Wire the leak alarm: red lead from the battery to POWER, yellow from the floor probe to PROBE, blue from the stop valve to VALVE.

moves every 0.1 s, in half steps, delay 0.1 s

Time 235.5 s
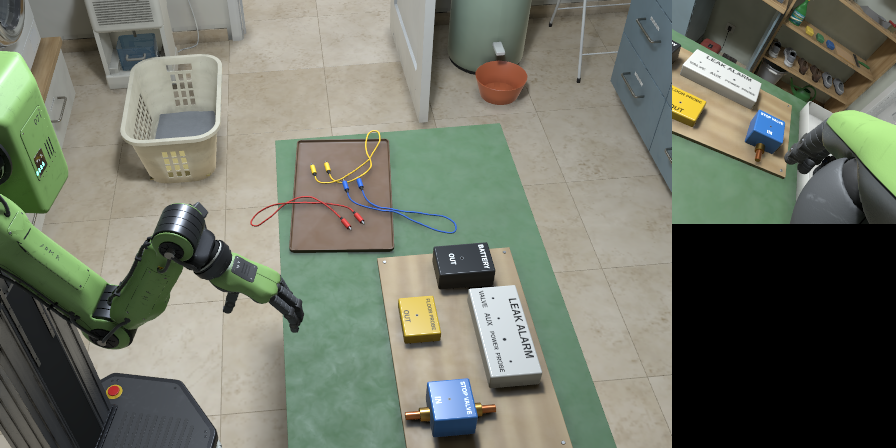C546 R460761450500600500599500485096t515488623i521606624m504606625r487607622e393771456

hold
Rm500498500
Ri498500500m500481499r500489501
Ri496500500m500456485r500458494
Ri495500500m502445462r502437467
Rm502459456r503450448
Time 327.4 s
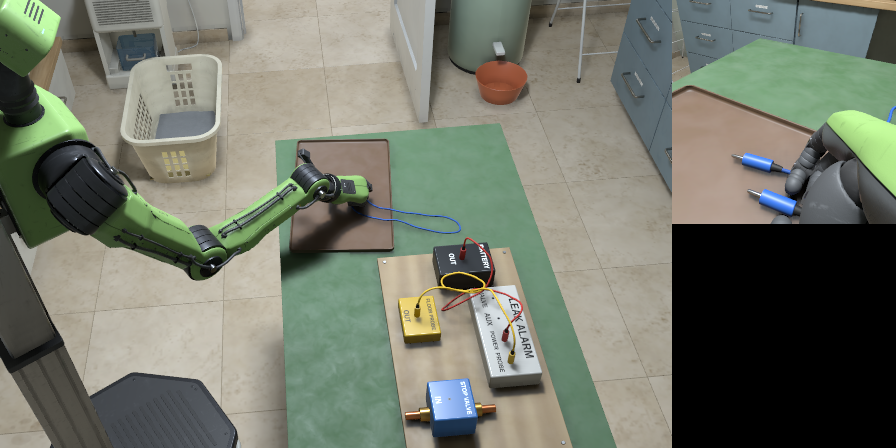C546 R496833592491588547598500519010t517529607i517565608m506543574r490540566e420797517

R494508500
R496508500
R498508500
hold
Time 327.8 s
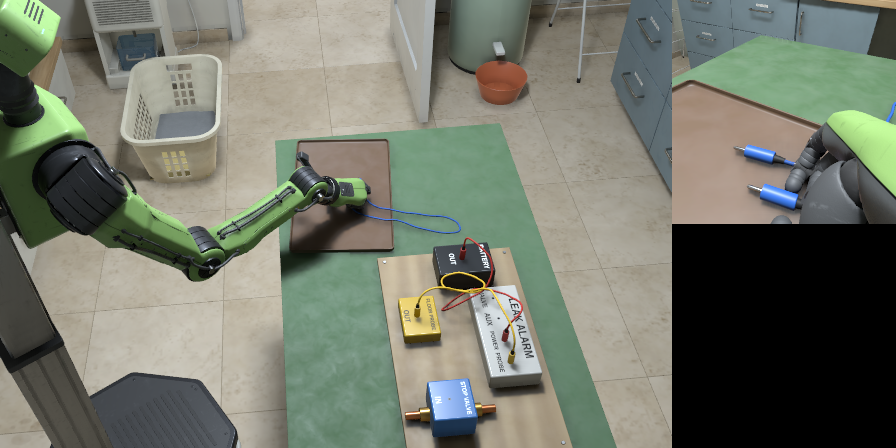C546 R495834591491588547598500519010t517529607i517565608m506543574r490540566e419798516

hold
Rt500501500i500498500
Rt500505500i501495500
hold
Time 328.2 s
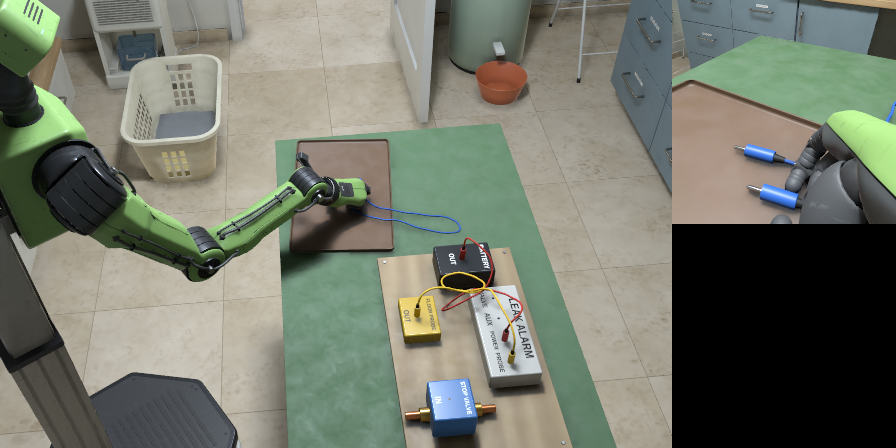C546 R495835591491588547598500519010t518529606i518565608m506543574r490540566e419798516

Ri501495500
Ri500495500
hold
Rt500499500i500499500
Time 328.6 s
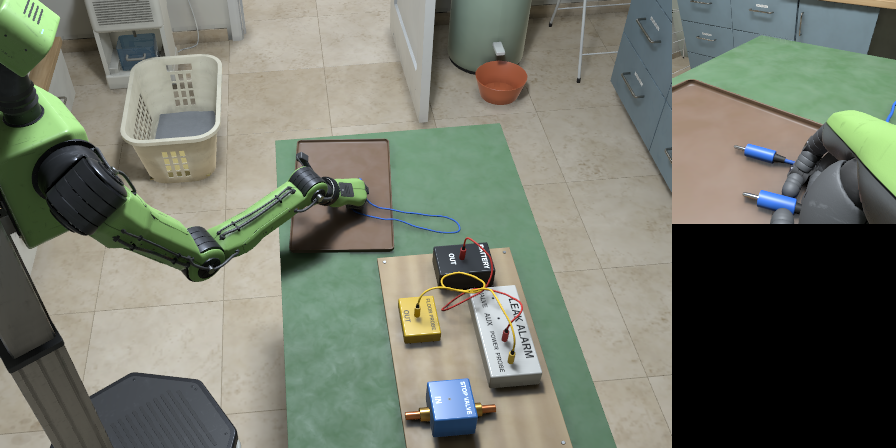C546 R495835591491588547598500519002t518534606i519559608m506543574r490540566e419798516

Rt500507496i501492496m500500498r500500499
Rt501515491i503486491m500500497r500500497
Rt502519488i504482488m500500497
Rm500500497r500500497
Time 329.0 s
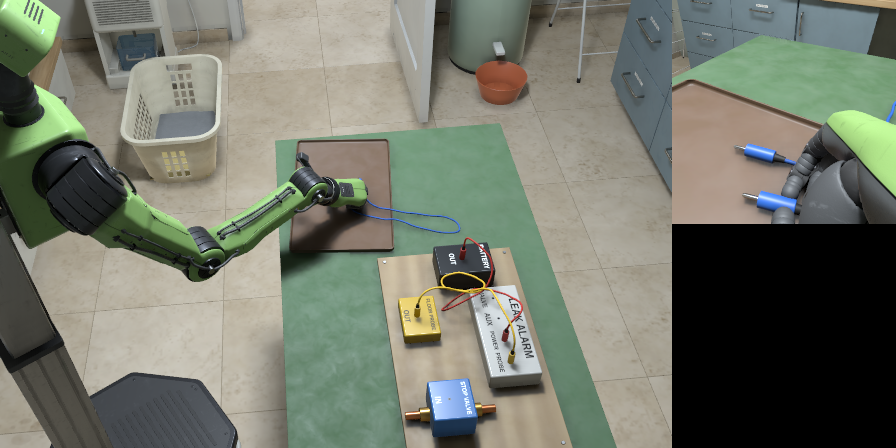C546 R495835591491588547598500519000t518535605i519557607m507543572r490540565e419798516

Rt502520488i504481488m500500497r500500497
Rm500500497
Rm500500497r500500497
Ri504481487m500500497
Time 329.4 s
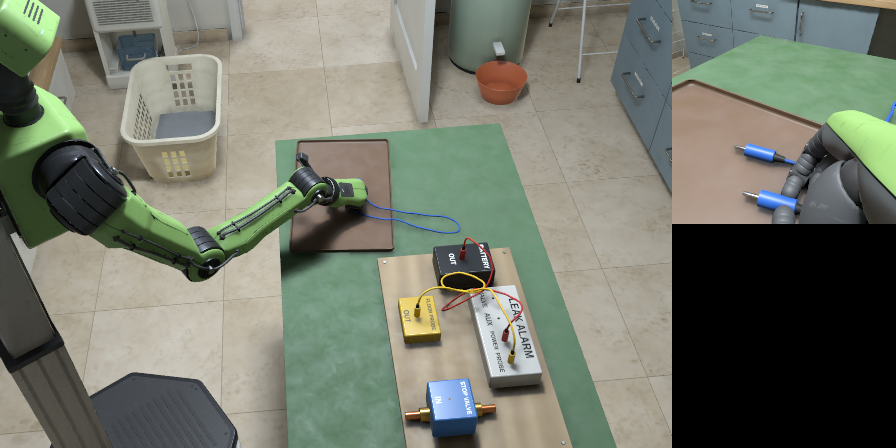C546 R495835591491588547598500519000t518536606i519557607m507543569r490540561e419798516

Rm500500497r500501497
hold
Rm500501498r500501498
hold
hold
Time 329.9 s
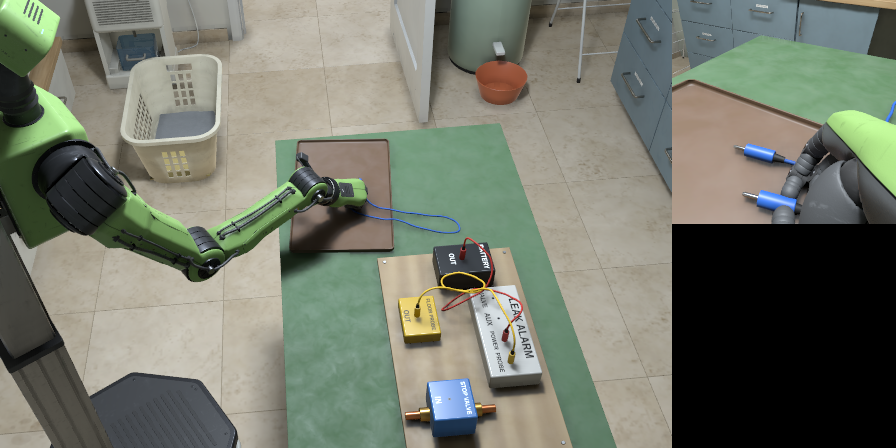C546 R495835591491588547598500519000t518536606i519557607m507544564r490542557e419798516

R500494500m500501499r500501499
R502480498
R511462491498500498500t502517489i504483488r500501499
R518448479496500496500t501513493i502486492m500500498r500501499
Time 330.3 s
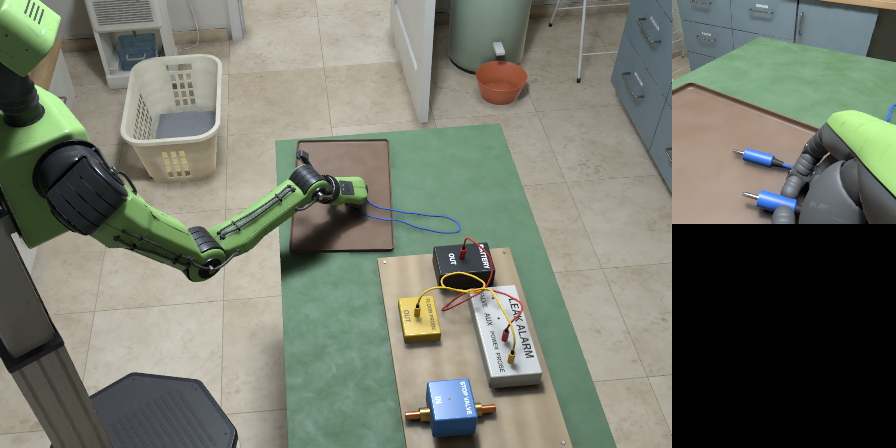C546 R496832591491588547598500519000t518536606i519557608m507545563r490543556e419798516

R527440466491496491500t501508496i502490495
R538438455483492483500m500500499
R546442448480488478500t501509495i500491494
R547450446478486476500m500500501
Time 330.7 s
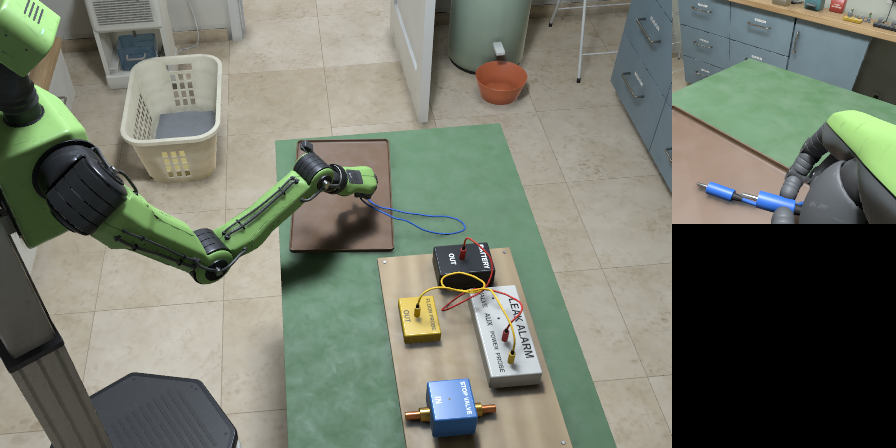C546 R503819582498592539597493523001t518535606i519556608m507545561r490543555e423797514

R547456446476484474500
R546462448474484476500
R544466447474486476500
R544470447476486476500
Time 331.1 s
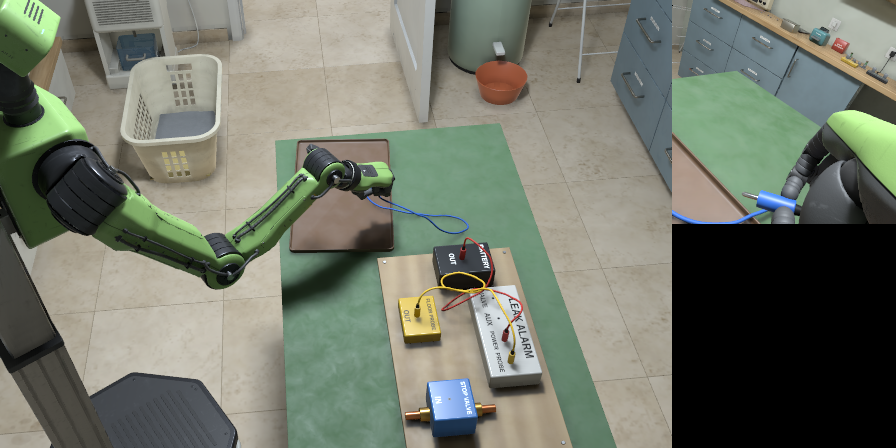C546 R515809568514597519590479538001t518535606i519556607m507545562r490543555e432794507

R542472449474486476500
R542474449474486478500
R542476449474488478500
R542480451472488478500
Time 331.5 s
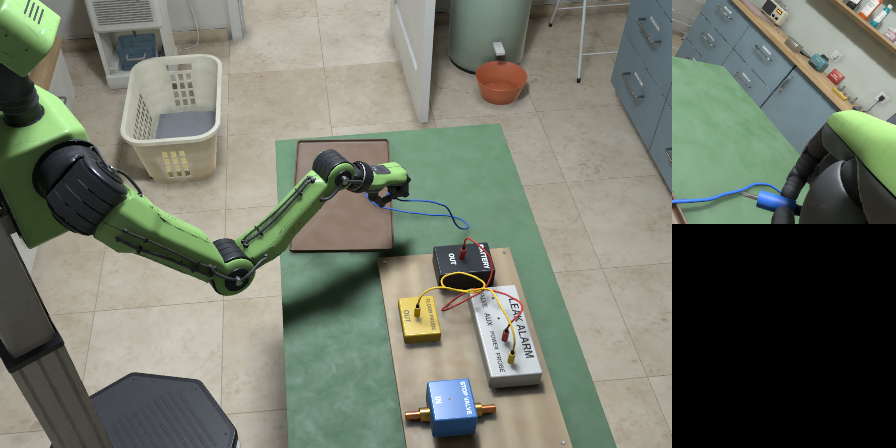C546 R523804558528596504582474550001t518535606i519556607m507545562r490543555e436793503

R542480451472486480500
R542480451472488480500
R542482449472488480500
R542484447470488479500i502491495r500500501
